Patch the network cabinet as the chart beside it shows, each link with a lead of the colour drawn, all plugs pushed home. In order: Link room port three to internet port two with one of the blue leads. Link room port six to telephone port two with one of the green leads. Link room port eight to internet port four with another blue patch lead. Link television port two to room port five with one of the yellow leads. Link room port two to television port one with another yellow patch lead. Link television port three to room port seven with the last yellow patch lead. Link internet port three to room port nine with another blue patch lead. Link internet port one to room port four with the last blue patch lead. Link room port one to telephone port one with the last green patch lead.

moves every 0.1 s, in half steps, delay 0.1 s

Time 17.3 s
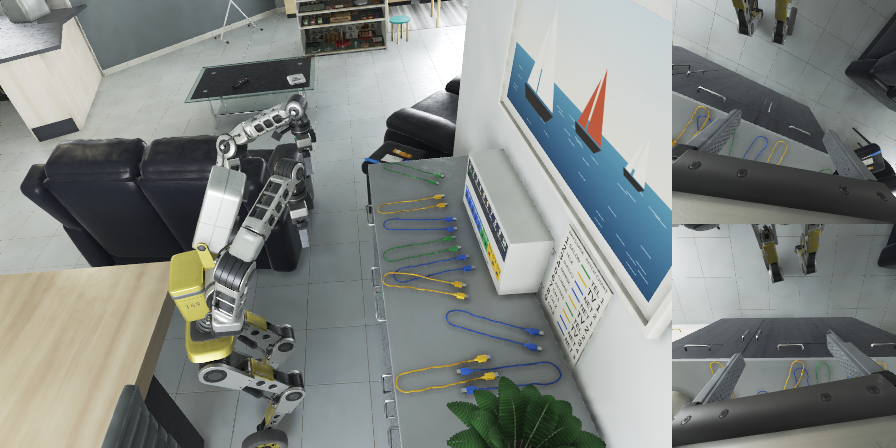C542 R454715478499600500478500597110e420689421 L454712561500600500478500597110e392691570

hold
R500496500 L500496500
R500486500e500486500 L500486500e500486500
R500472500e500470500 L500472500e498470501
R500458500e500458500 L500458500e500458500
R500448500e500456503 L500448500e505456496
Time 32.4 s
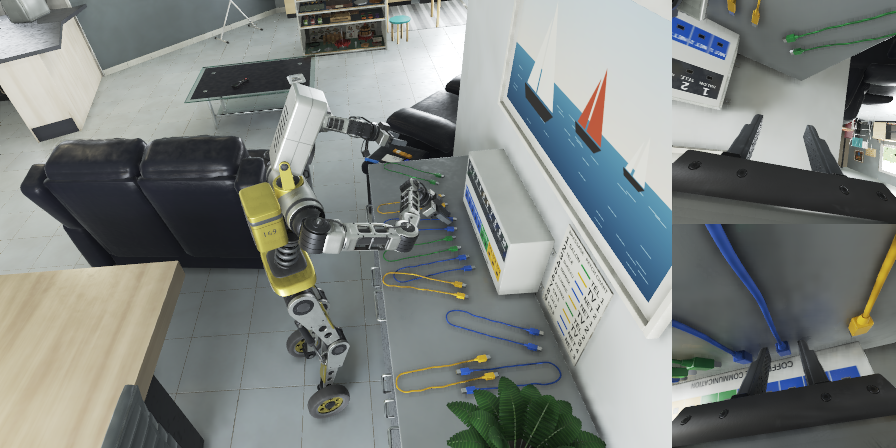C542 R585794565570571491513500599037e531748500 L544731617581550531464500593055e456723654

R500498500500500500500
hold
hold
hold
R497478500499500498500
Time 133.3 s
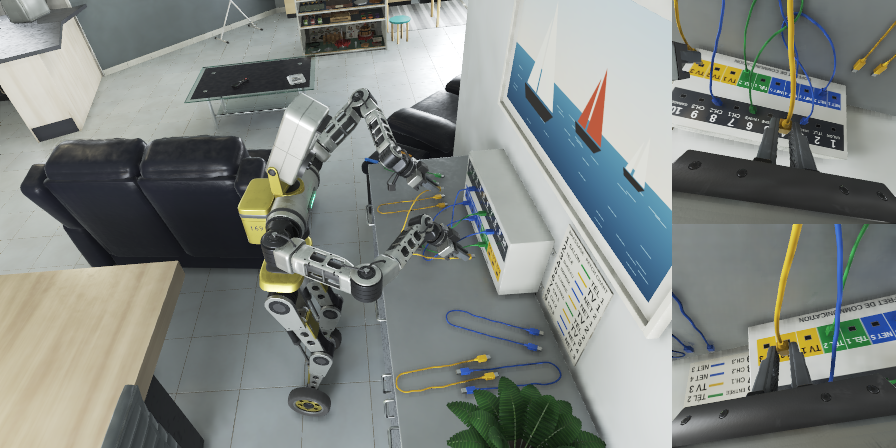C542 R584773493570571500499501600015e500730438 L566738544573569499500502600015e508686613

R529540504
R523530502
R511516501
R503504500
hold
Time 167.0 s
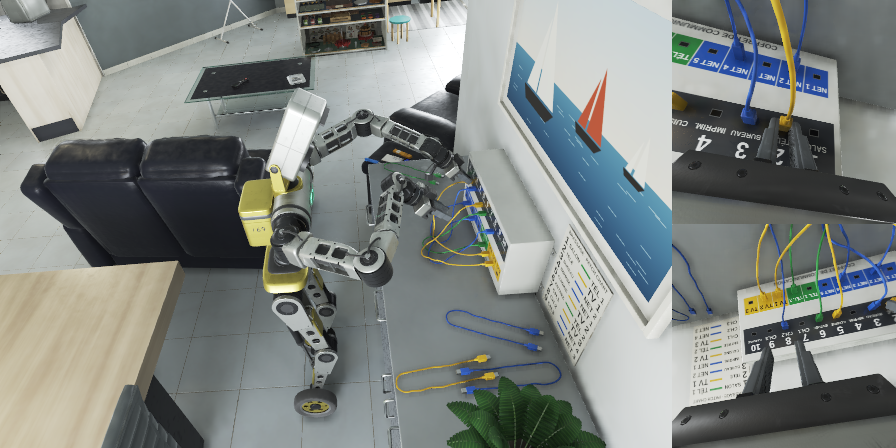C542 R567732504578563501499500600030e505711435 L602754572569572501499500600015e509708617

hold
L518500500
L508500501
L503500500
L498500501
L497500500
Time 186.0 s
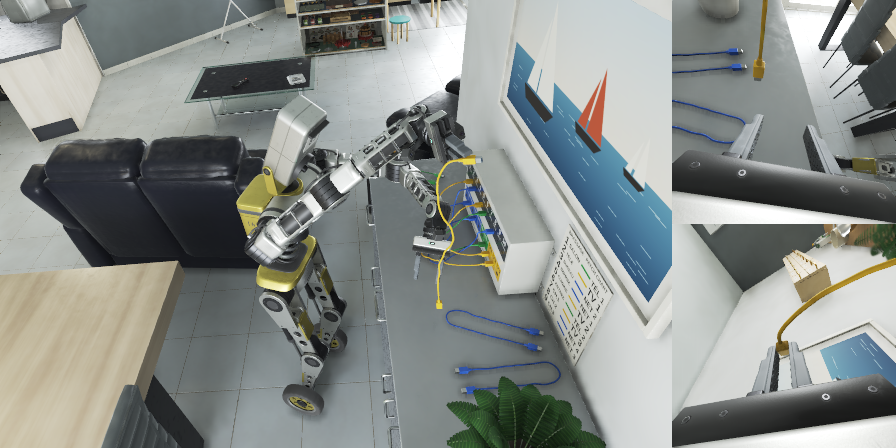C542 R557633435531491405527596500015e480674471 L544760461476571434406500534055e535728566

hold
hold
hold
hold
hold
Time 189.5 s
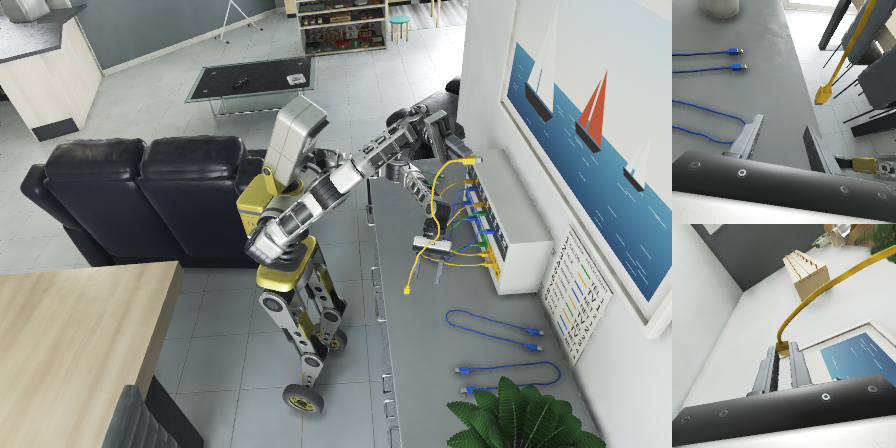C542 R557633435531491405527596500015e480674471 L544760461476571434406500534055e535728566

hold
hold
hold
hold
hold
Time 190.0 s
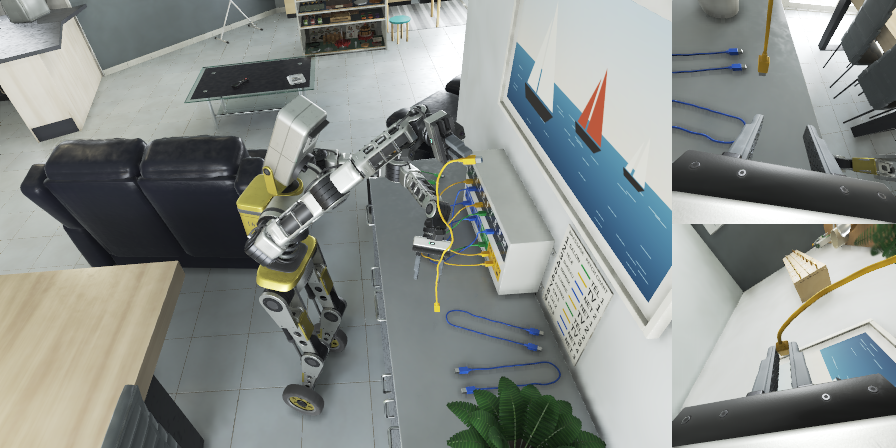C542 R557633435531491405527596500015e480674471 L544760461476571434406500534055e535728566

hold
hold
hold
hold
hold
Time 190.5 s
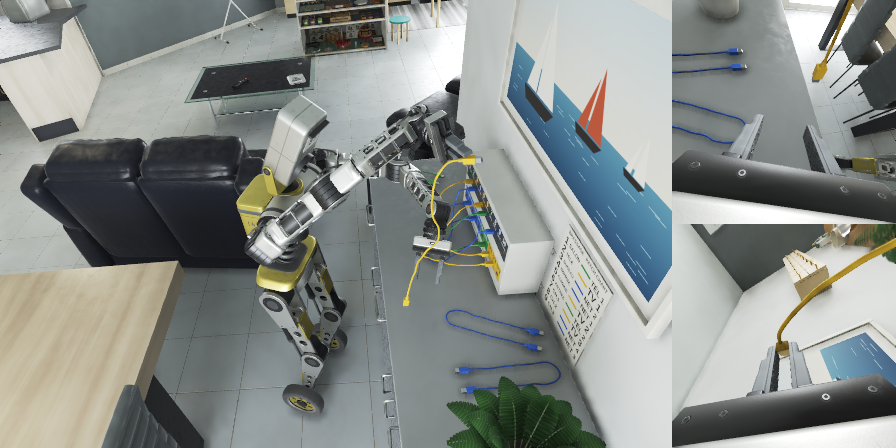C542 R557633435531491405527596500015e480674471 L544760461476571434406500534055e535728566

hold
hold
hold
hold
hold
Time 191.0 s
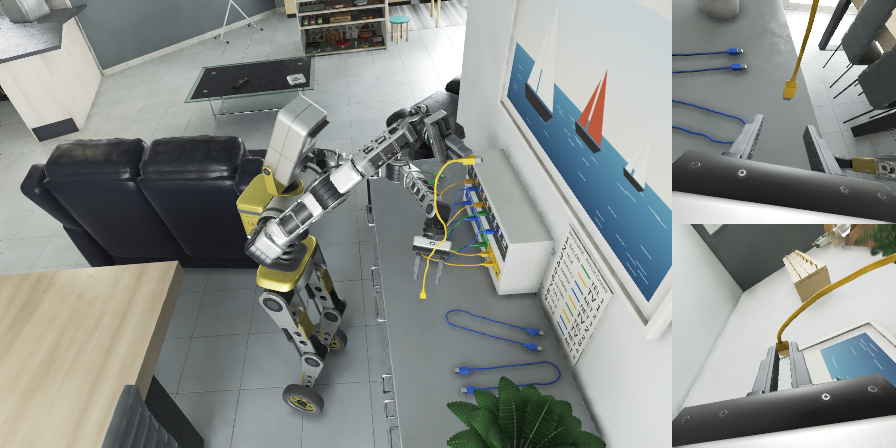C542 R557633435531491405527596500015e480674471 L544760461476571434406500534055e535728566

hold
hold
hold
hold
hold
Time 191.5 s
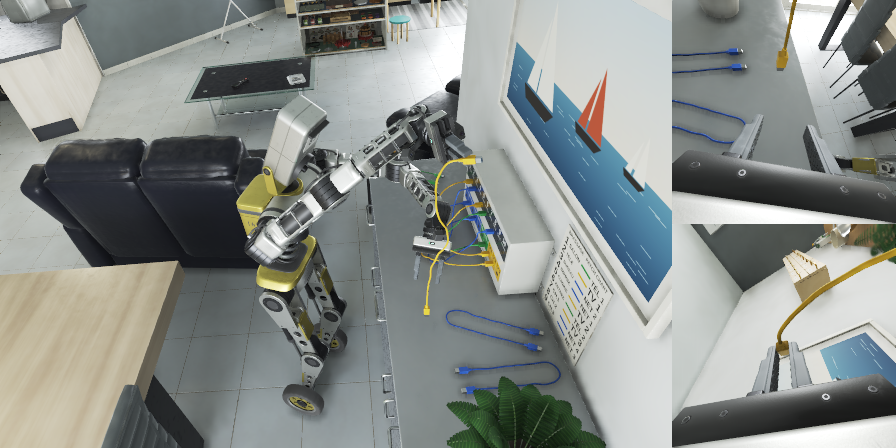C542 R557633435531491405527596500015e480674471 L544760461476571434406500534055e535728566

hold
hold
hold
hold
hold
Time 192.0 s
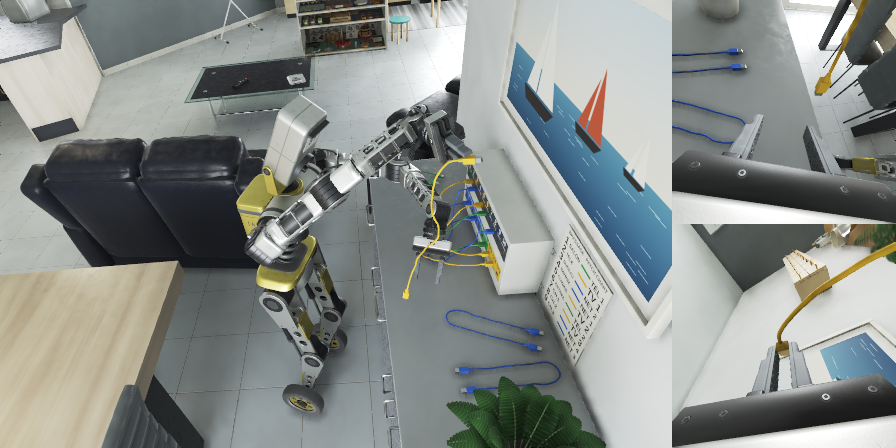C542 R557633435531491405527596500015e480674471 L544760461476571434406500534055e535728566

hold
hold
hold
hold
hold
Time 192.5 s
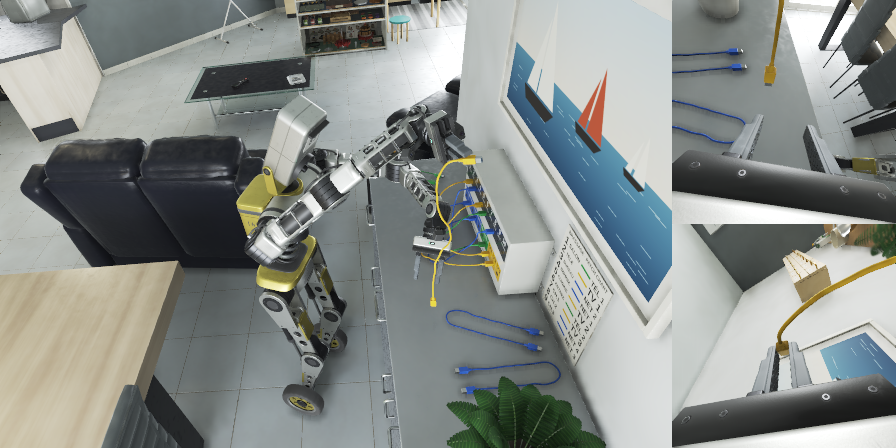C542 R557633435531491405527596500015e480674471 L544760461476571434406500534055e535728566

hold
hold
hold
hold
hold
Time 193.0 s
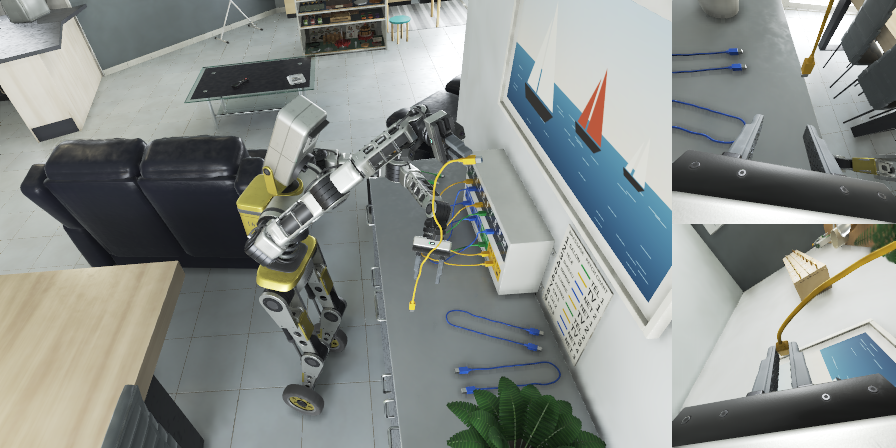C542 R557633435531491405527596500015e480674471 L544760461476571434406500534055e535728566

hold
hold
hold
hold
hold
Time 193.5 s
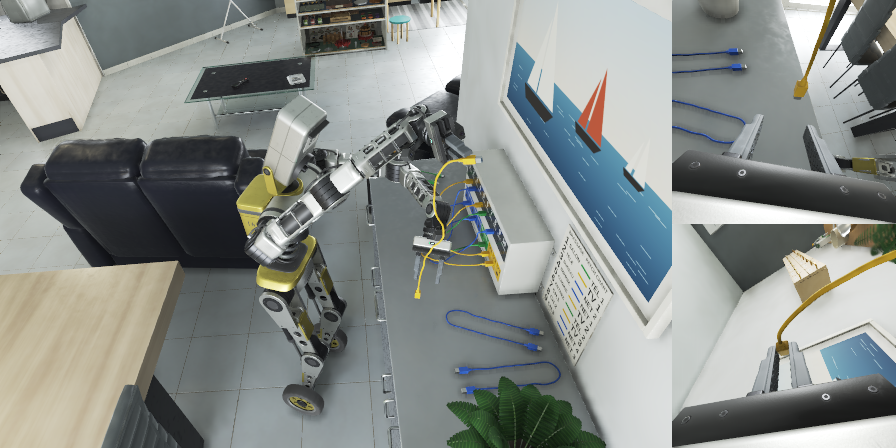C542 R557633435531491405527596500015e480674471 L544760461476571434406500534055e535728566

hold
hold
hold
hold
hold
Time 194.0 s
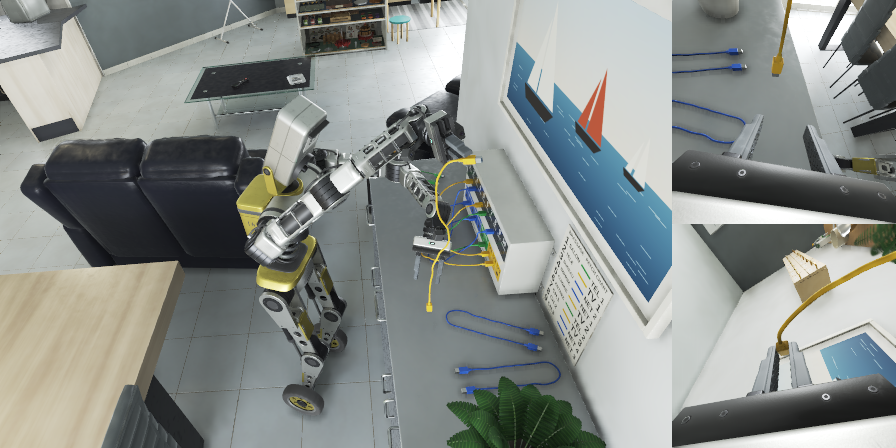C542 R557633435531491405527596500015e480674471 L544760461476571434406500534055e535728566

hold
hold
hold
hold
hold
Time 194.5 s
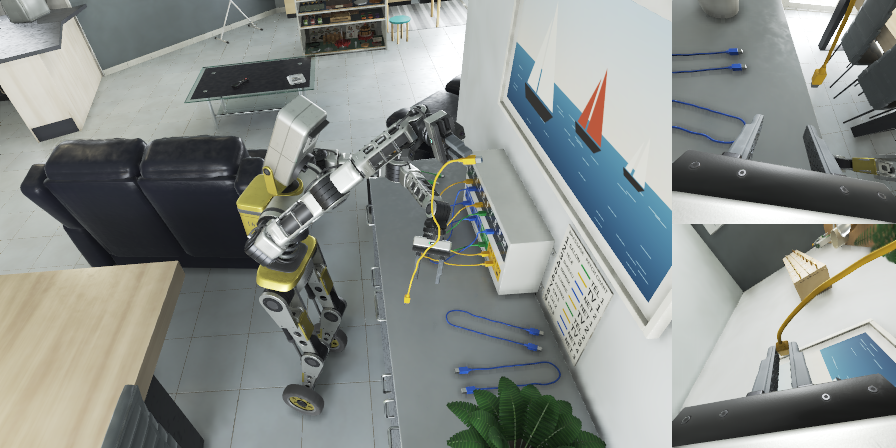C542 R557633435531491405527596500015e480674471 L544760461476571434406500534055e535728566

hold
hold
hold
hold
hold
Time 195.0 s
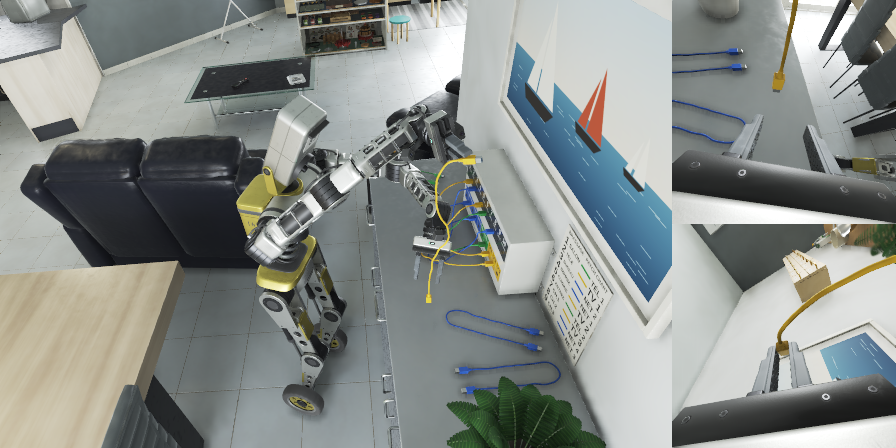C542 R557633435531491405527596500015e480674471 L544760461476571434406500534055e535728566

hold
hold
hold
hold
hold
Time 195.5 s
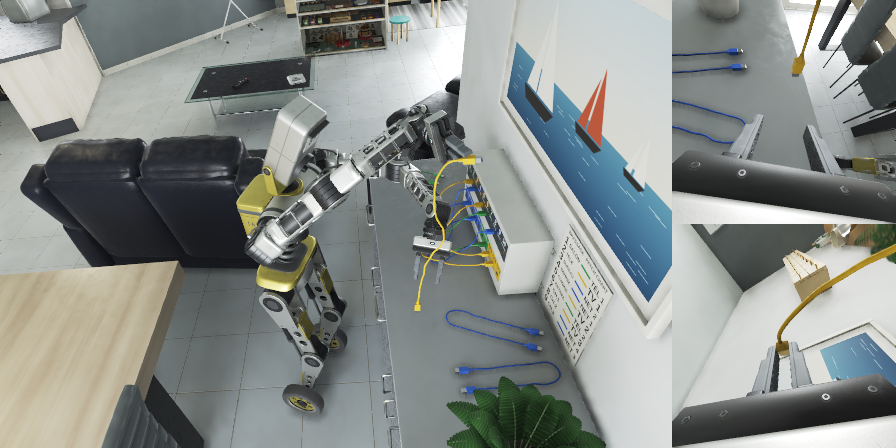C542 R557633435531491405527596500015e480674471 L544760461476571434406500534055e535728566

hold
hold
hold
hold
hold
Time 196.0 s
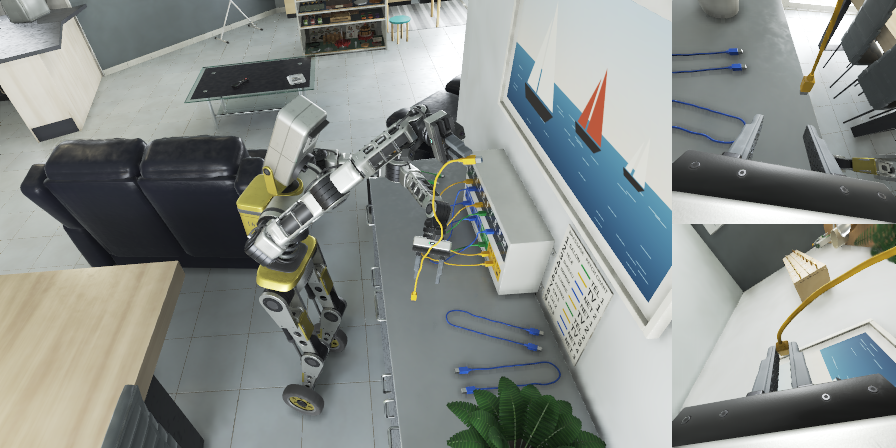C542 R557633435531491405527596500015e480674471 L544760461476571434406500534055e535728566

hold
hold
hold
hold
hold
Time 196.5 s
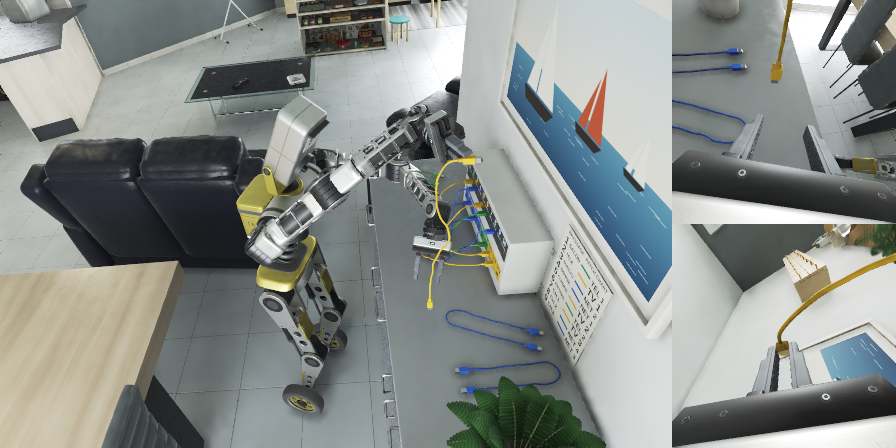C542 R557633435531491405527596500015e480674471 L544760461476571434406500534055e535728566

hold
hold
hold
hold
hold
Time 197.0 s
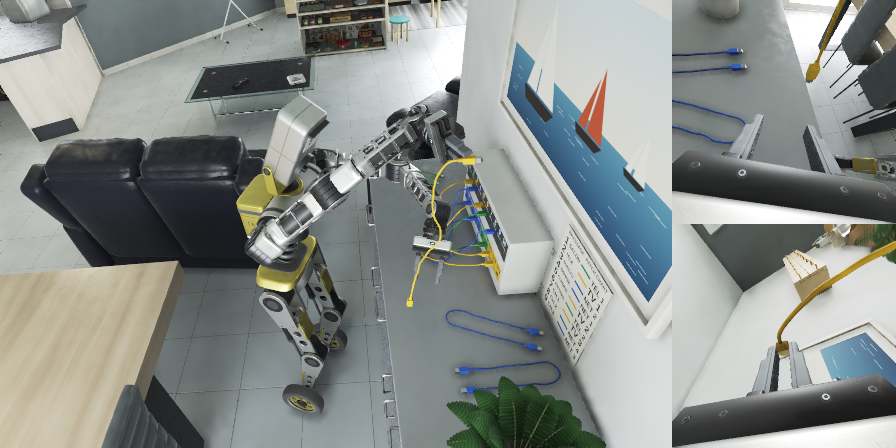C542 R557633435531491405527596500015e480674471 L544760461476571434406500534055e535728566

hold
hold
hold
hold
hold
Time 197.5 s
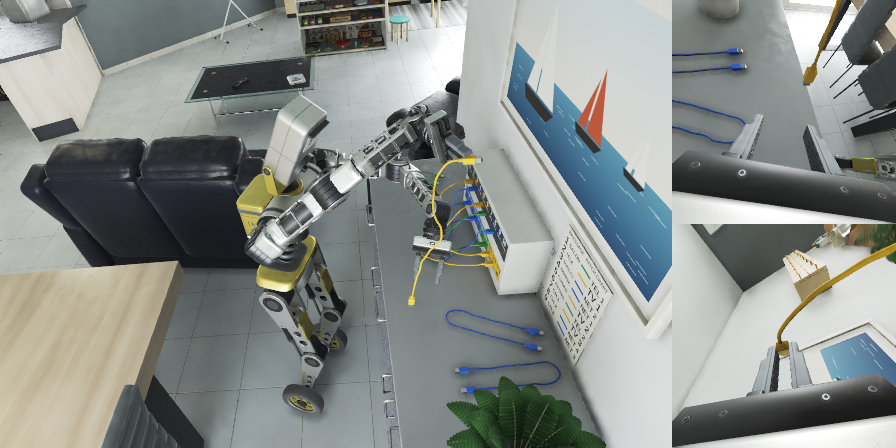C542 R557633435531491405527596500015e480674471 L544760461476571434406500534055e535728566

hold
hold
hold
hold
hold
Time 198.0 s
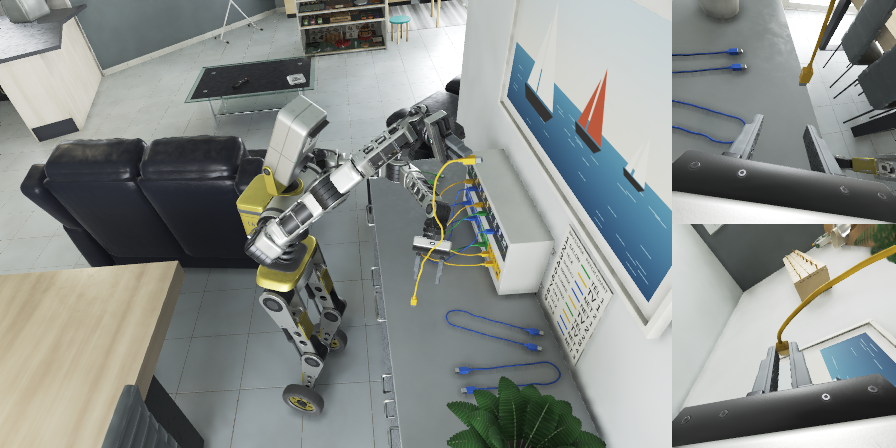C542 R557633435531491405527596500015e480674471 L544760461476571434406500534055e535728566

hold
hold
hold
hold
hold
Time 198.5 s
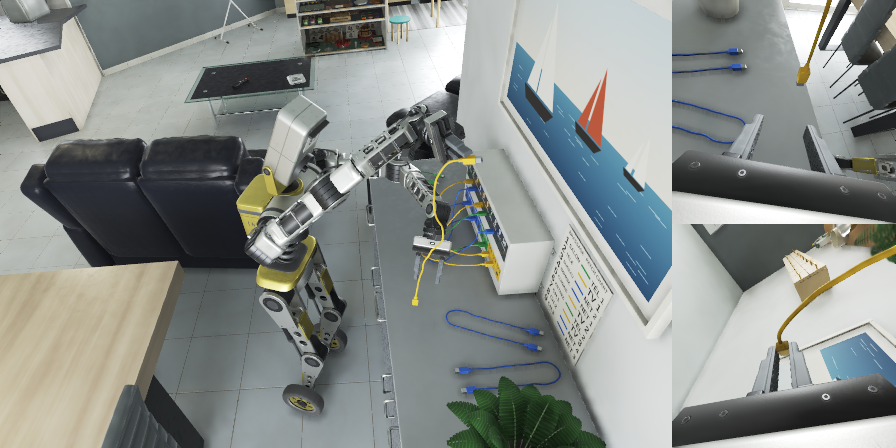C542 R557633435531491405527596500015e480674471 L544760461476571434406500534055e535728566

hold
hold
hold
hold
hold
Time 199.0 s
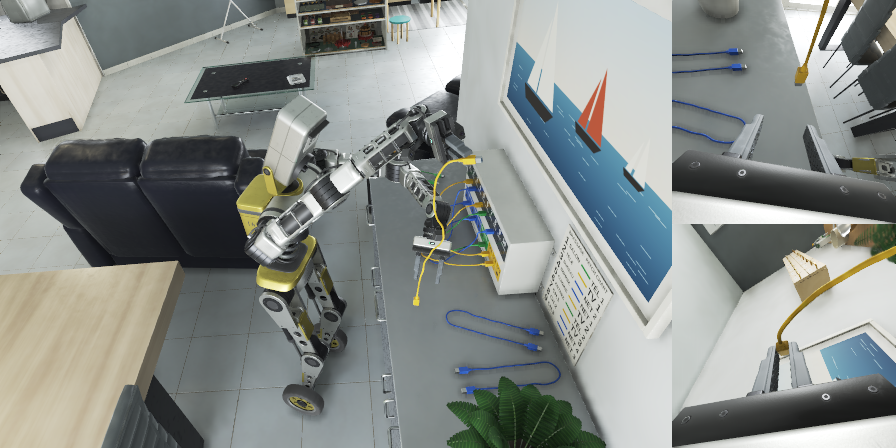C542 R557633435531491405527596500015e480674471 L544760461476571434406500534055e535728566

hold
hold
hold
hold
L497500497500498500485
L484498477500490503500
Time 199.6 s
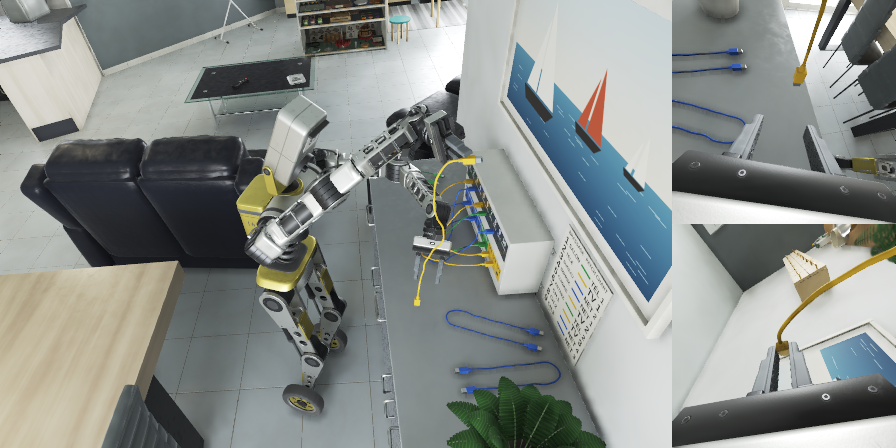C542 R557633435531491405527596500015e480674471 L544760461476571433406500534055e535728566

L469496453498480504500
L462496441497476505500
L464496444498476507500
L473496452498484504500
L485498460498490501500
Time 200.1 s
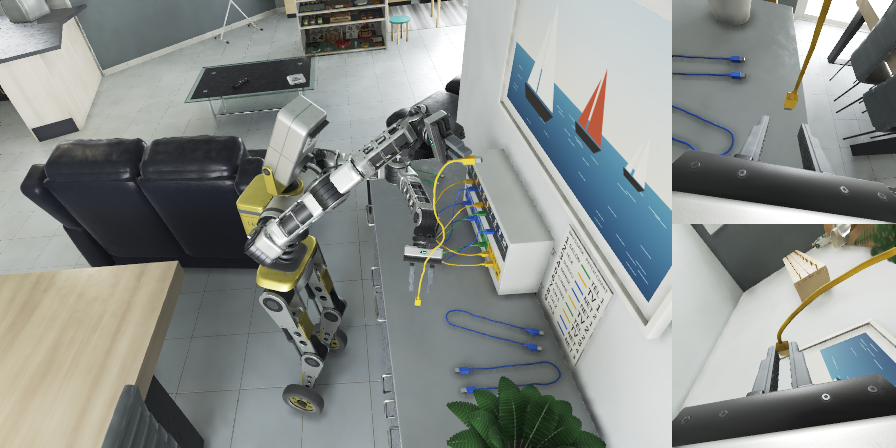C542 R557633435531491405527596500015e480674471 L536759448485569429402496517040e533725558

L493500467
L494500474
L497498484
hold
L501500502
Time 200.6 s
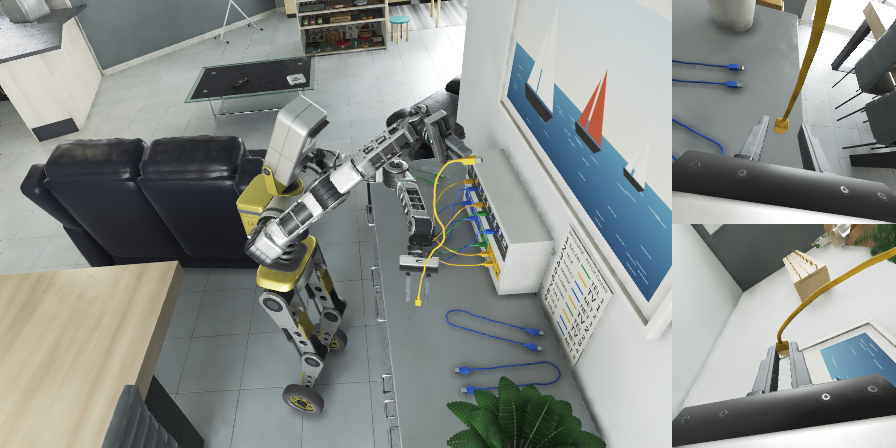C542 R557633435531491405527596500015e480674471 L534759441487568428401496514040e531725552

L501500502500500500460
hold
hold
hold
hold
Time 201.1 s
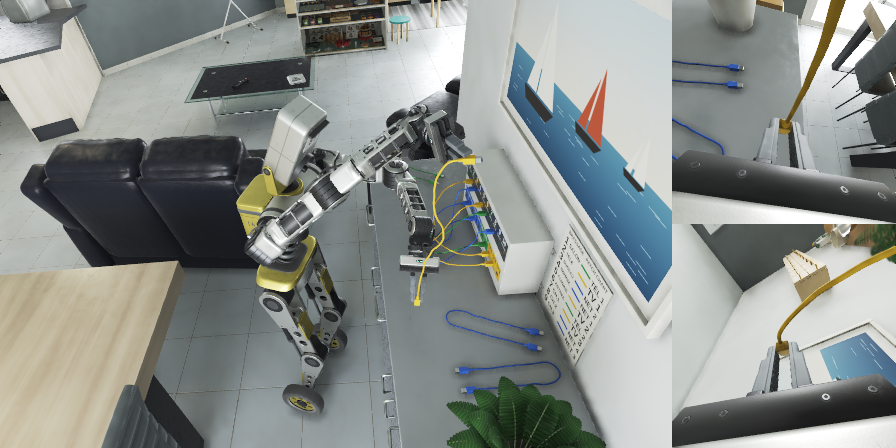C542 R557633435531491405527596500015e480674471 L534759442487568428401496514015e531725552

hold
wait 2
R503528510510496500500 L506496523508508491500
R504560520522490498500 L514492551516518482500
R506588529530486496500 L523488575525526471500e508456532
R508604535537486495500 L526488588530530465500e508450535
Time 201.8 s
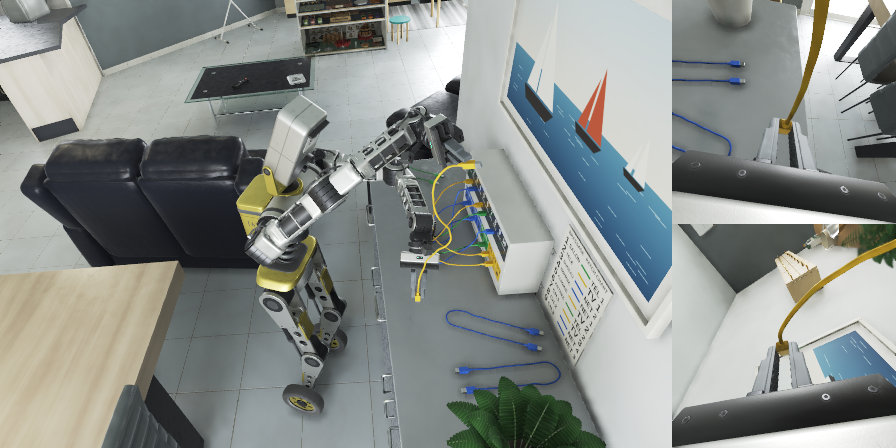C542 R558642438536500407528595511015e477673464 L536758449488575435403503522015e533720557

R509614539541484497500 L528484594533532462500e505450537
R509614542541484497500 L531484597533532462500e502450537
R508614540541484497500 L529484595533534462500e499452537
R510612541541484497500 L532482595533534462500e498454538
R509612542541482497500 L534480594535534461500
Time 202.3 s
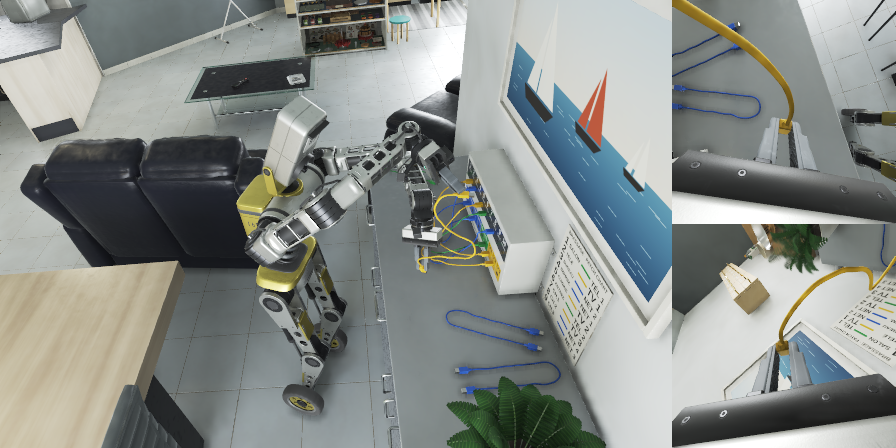C542 R560671449549531419528583548015e478678452 L544754474502592461419524554015e533707567

R510612544541482497500 L534480594535532461500
R509612542541484497500e509544454 L534480594532532460500
R510610544541484497500e508546457 L534478594532532460500
R509608545540484495500e509554454 L534476594533532462500
R507608546540484495500e507560455 L534476591533532462500
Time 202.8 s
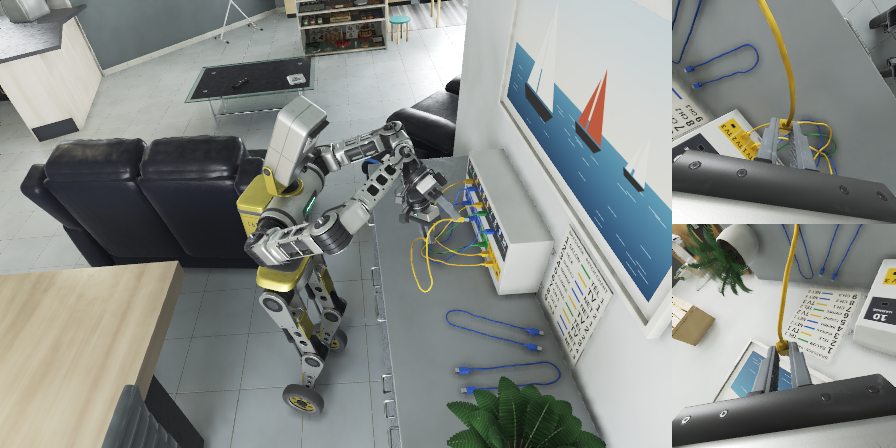C542 R562701461562555444520557579015e480690439 L553748499529594485450528582015e531698580

R509610545541482497500e506564456 L534476591533532462500
R510608546541482497500e502568459 L534476591533532462500
R507604546540484495500e499570462 L535474590533532462500
R509604545539484497500e498572466 L533474587532532463500
R513600538534486498500 L527476574527526467500
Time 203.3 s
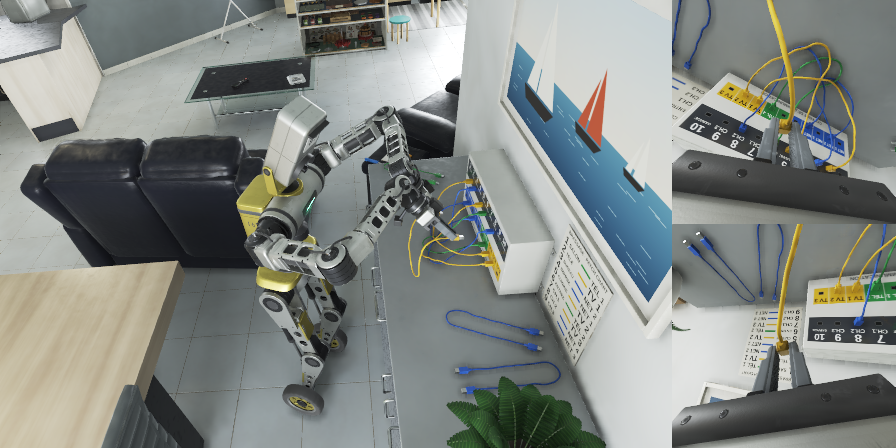C542 R564730473570567477509523597015e481708429 L563742523559581499486512598015e527693598

R520594533529488497500 L520482556521520475500
R526588525522490498500 L513490531513512487500
R532582517516492497500
R539574509509496498500e510542510
R542570504e517530520 L499500498500498500500
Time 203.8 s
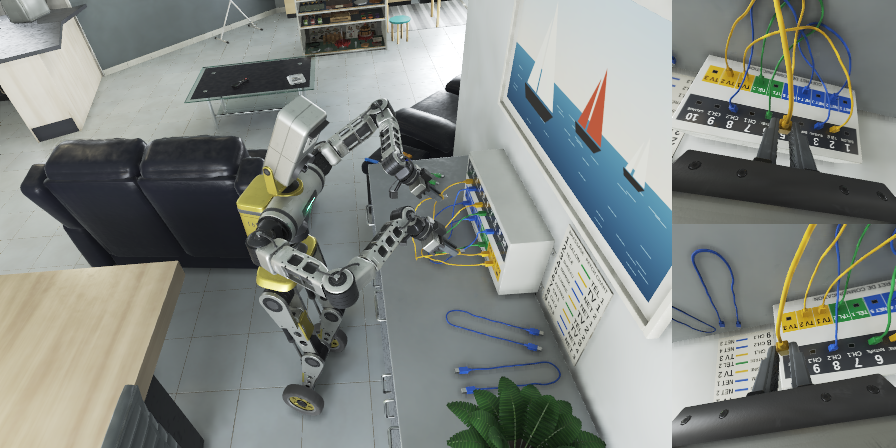C542 R571754480573568499500502600015e483724428 L566738533570571500500500600015e524693605

R544566503502500499500 Le497492497
R544564503 L500500500
R543558501500500500500
R540558501
R537550503
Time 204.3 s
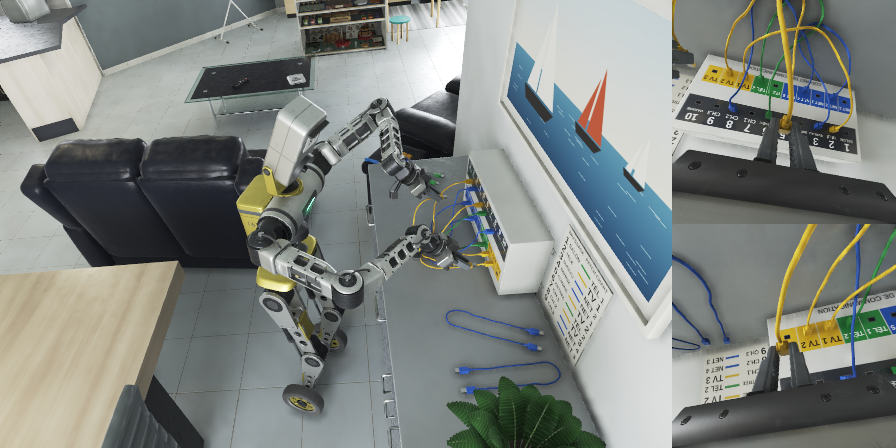C542 R583771481573568500500501600015e487731436 L566739533570571501499500600015e524692604

R532546504
R528538503
R523530502
R511516501
hold
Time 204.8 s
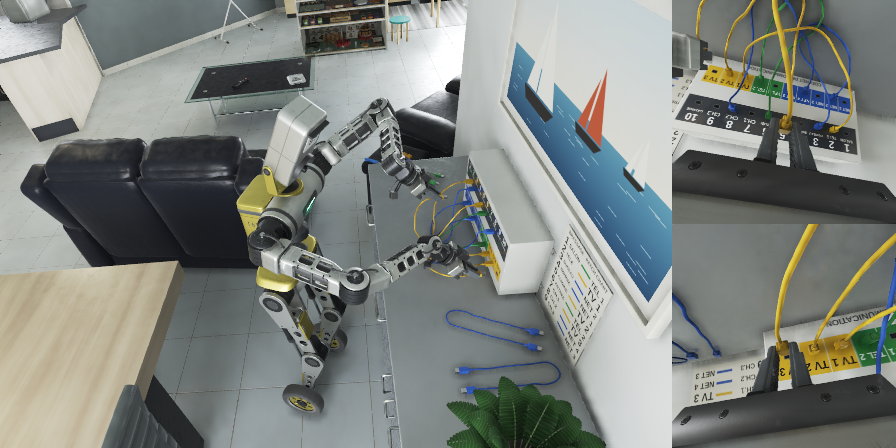C542 R590781481573568499500501600015e490737442 L566739533570571501499500600015e524692604

L500500500
hold
R503498500
R516496497
R527494496
R530496496
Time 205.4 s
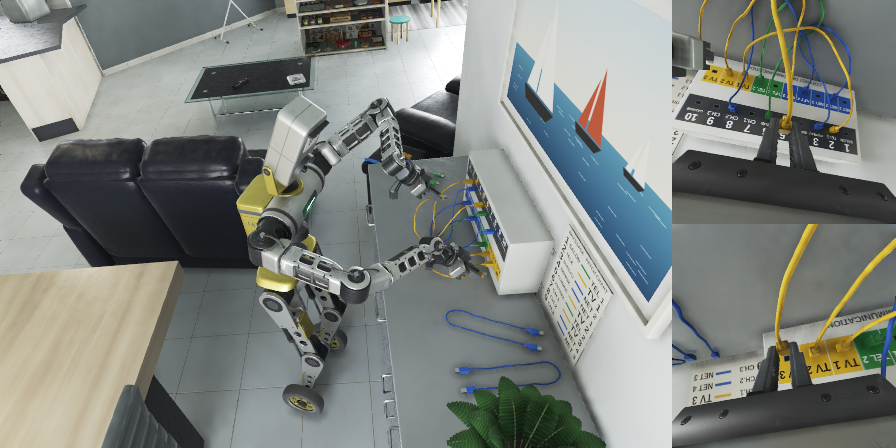C542 R592781481573568499500501600015e491736444 L566739533570571501499500600015e524692604

R528498500502500499500
R521500501
R516500500
R513500500
R513500500
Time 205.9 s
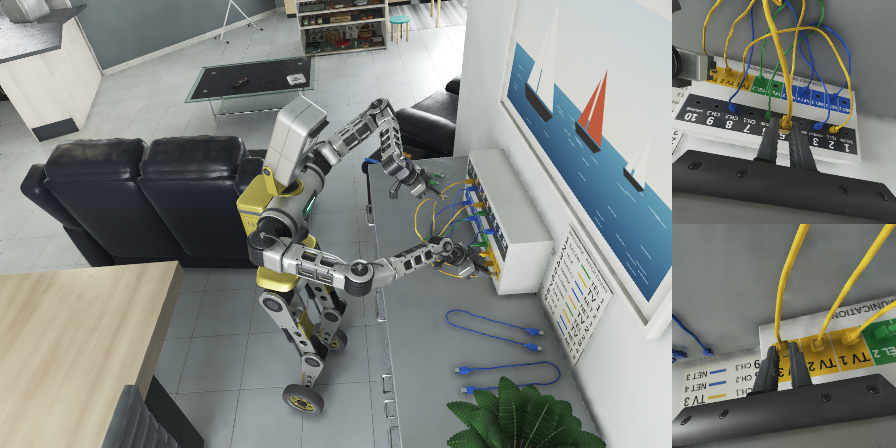C542 R598781481573568500500500600015e493736450 L566739533570571501499500600015e524692604

R513500500
R516498500
R523498499500500500500
R528500500
R531500500
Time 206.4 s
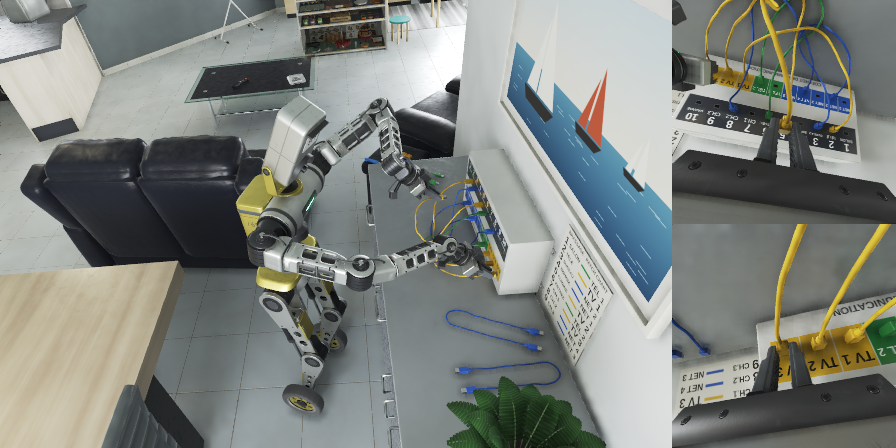C542 R601781481572570500500500600015e495736455 L566738533571571501499500600015e524692604

R536500499
R531500500
R533500499
R533502502
R531500500 L511506501
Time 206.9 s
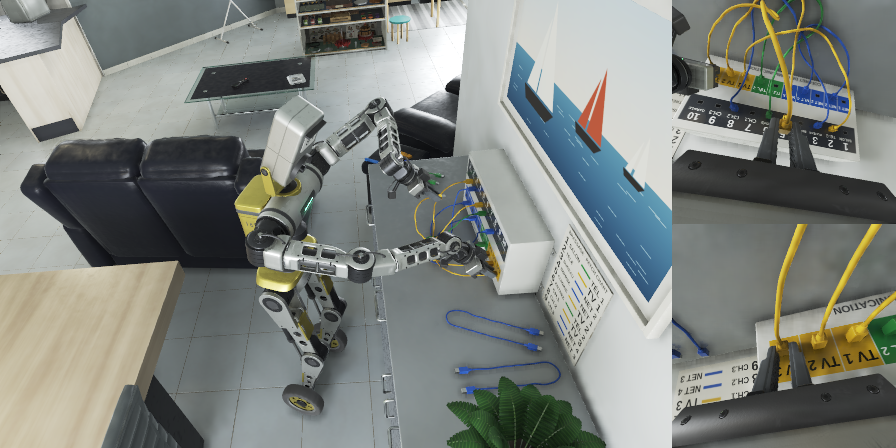C542 R602781481570571500500500600015e496736460 L565738533571571501499500600015e524692604

R523500502
R512500498 L510506500
R506500501
R501500502
R501500502
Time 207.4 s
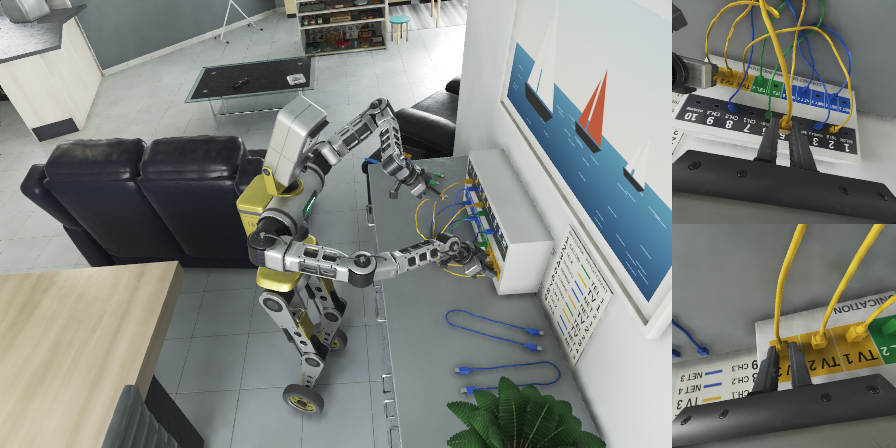C542 R602781481572570500500501600015e495736455 L566739533570571501499500600015e524692604

hold
hold
R508500501
R511498501500500500500
R508498501
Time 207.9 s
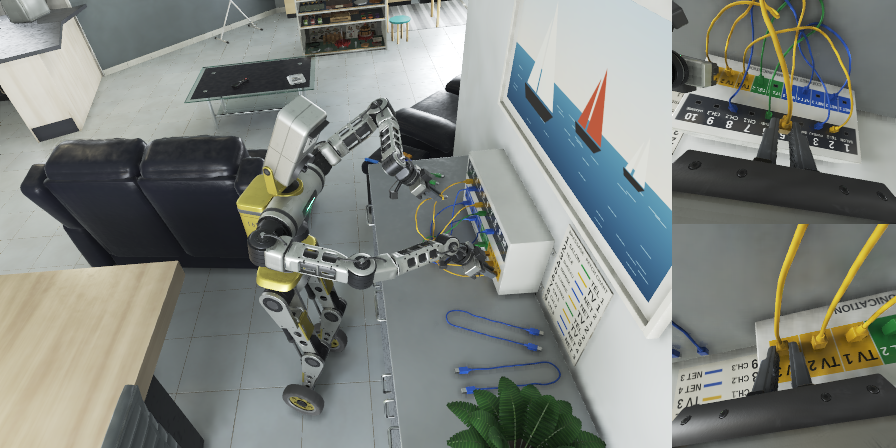C542 R602781481572569500500500600015e495736456 L566738533571571501499500600015e524692604

R503500500500500497515
R503500500500500497500e496494493
hold
hold
R497498500
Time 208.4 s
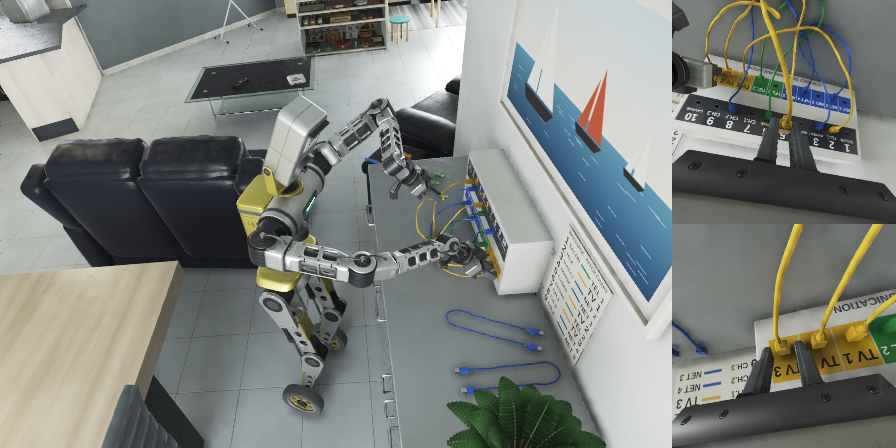C542 R603780481573569500500500600030e495735456 L566739533570571501499500600015e524692604

R487488497
R477472498
R466454500
R456440500
R448428499
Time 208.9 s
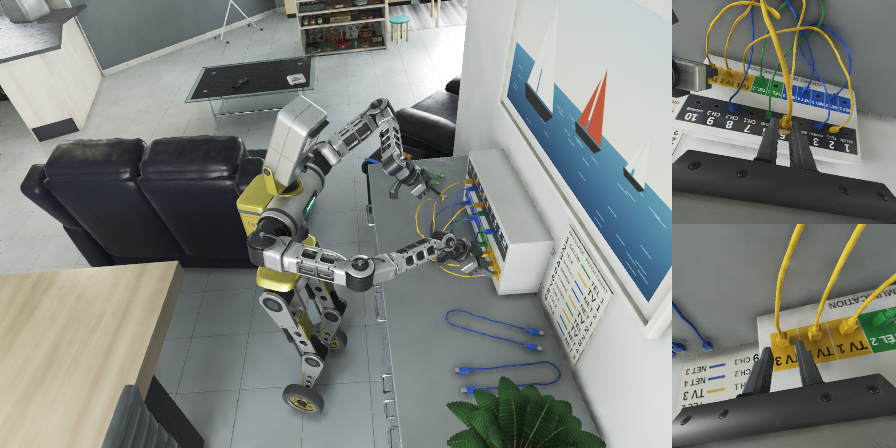C542 R597773481573569500500500600030e493731446 L566739533570571501499500600015e524692604

R445420499e475458445
R442416496e476454449
R442418493500500500500e472452453 L502500496
R444418479 L507508474
R445422462500498497500 L515518449
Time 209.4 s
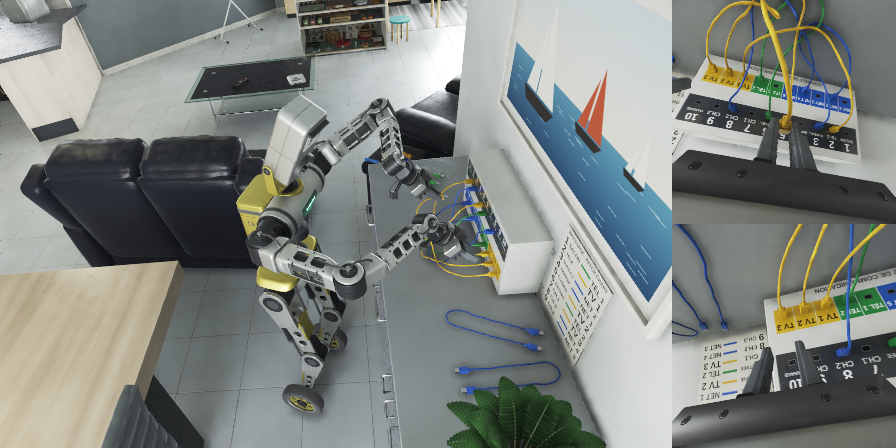C542 R582752480573568500500500600030e485720432 L567739532570571501499500600015e525693602

R453424443501498494500 L528528427499502498500
R457434432501498494500 L539536421e524510423
R466446437501500494500 L550540441
R474460449 L559538464
R487480472502500499500 L564540486
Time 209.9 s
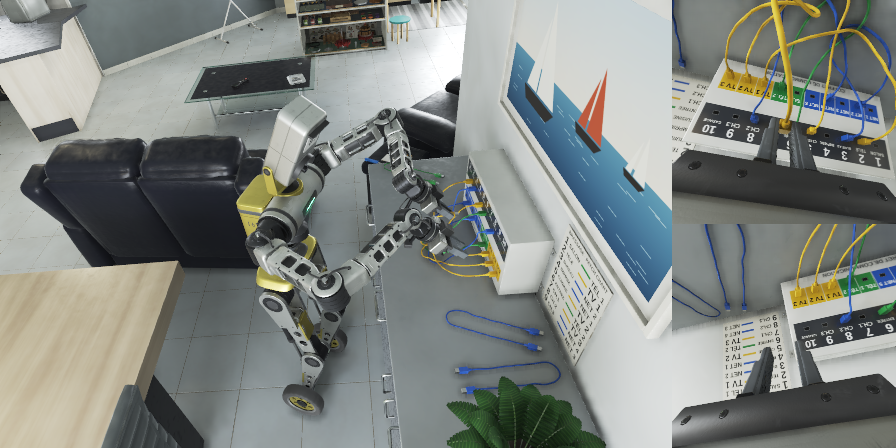C542 R570735464576564500499500600030e473715419 L576747515571571500499500600015e531696585

R498492491 L563538495
R500500500500500500500 L556530498
L543522498
L523512499
L506506501502500499500
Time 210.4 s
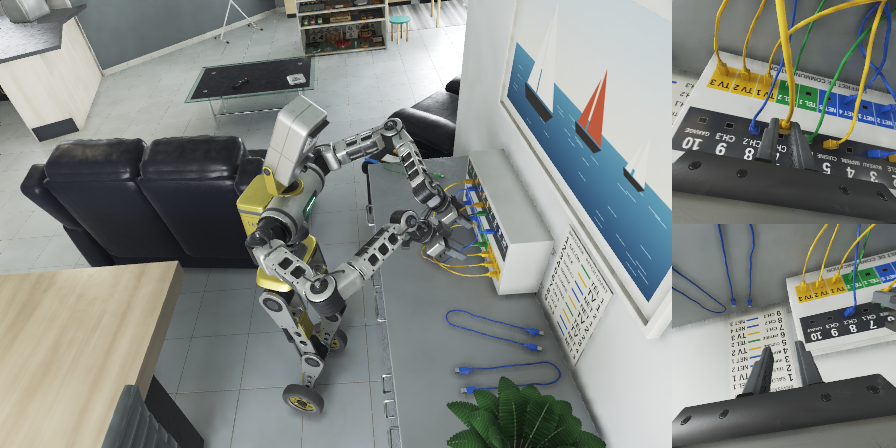C542 R569733462577564501499500600030e472715418 L590755514571571500500500600015e533703582

L500500500
hold
hold
hold
hold
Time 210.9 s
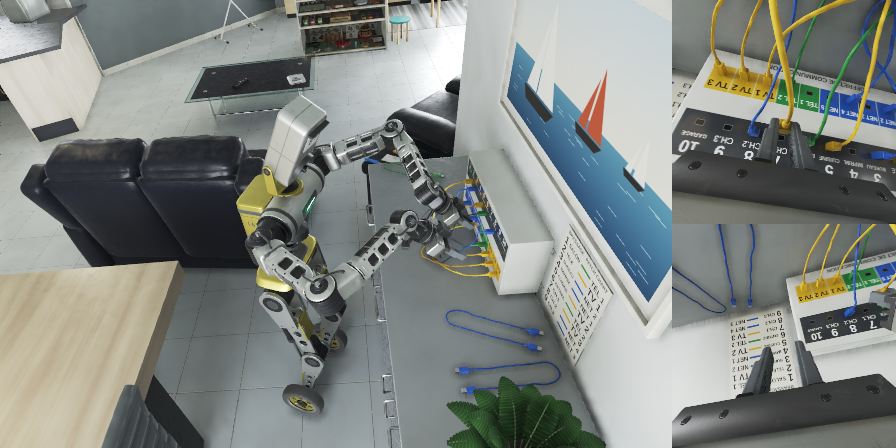C542 R569733462577564501499500600030e472715418 L590755514571570500499500600015e533703582

hold
L515498506498500501500e498494501
L530496509
L534496506
L527500501
L520498499
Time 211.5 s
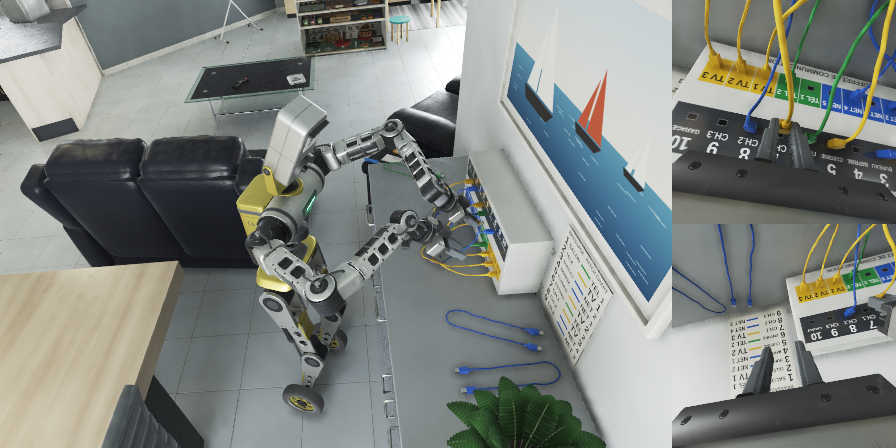C542 R569733462577564501499500600030e472715418 L596755515571571500499500600015e533703582

L516498500
L513500500
L513502500
L513500500
L514500501
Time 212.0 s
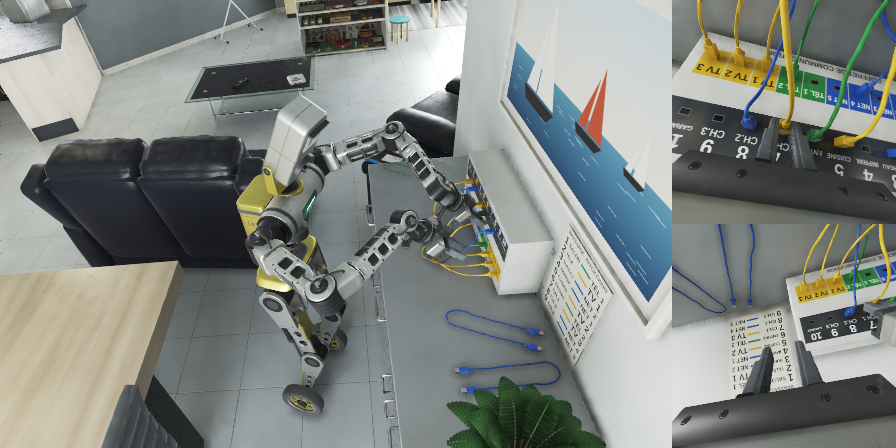C542 R569733462577564501499500600030e472715418 L600755515571571500499501600015e533704580

L520500502
L527500501
L531500500
L535500502
L537500501
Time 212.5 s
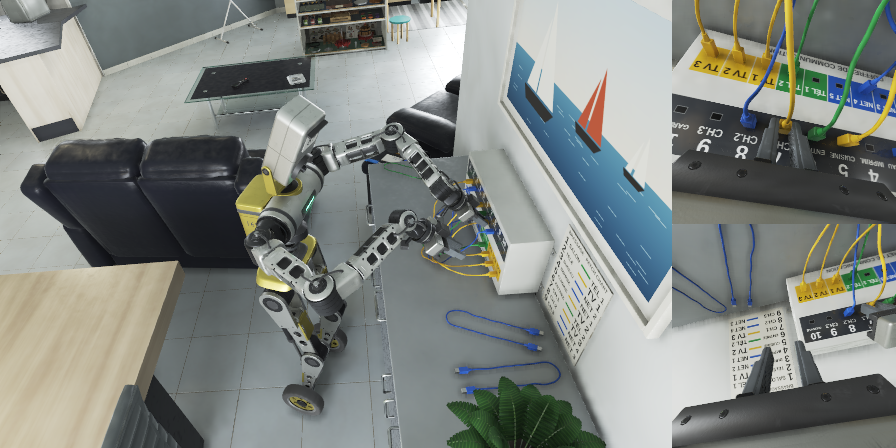C542 R568732463577564501499500600030e472715418 L602754515569572501499500600015e534705579

L537500501
hold
L530500501
L520500502
L510500502
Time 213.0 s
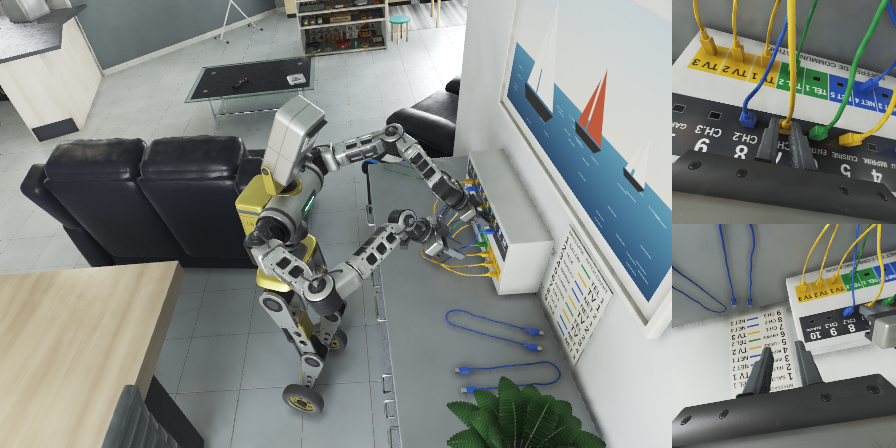C542 R568733462577564501499500600030e472715418 L603755515569572500499500600015e534705579

L503500500
L498500501
hold
R500500500
L497500500500498500500
hold
